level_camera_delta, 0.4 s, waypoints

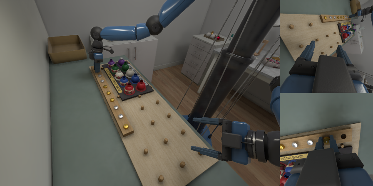R -256 458 732, -15 98 -8, -48 0 88, 23. L 202 345 209, -63 58 51, 13 -57 81, 75. Base. Camera 511, 4 66 75, 100 -7 0

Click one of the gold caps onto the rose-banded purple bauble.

R511443514500500500477 L500500500 B500500500
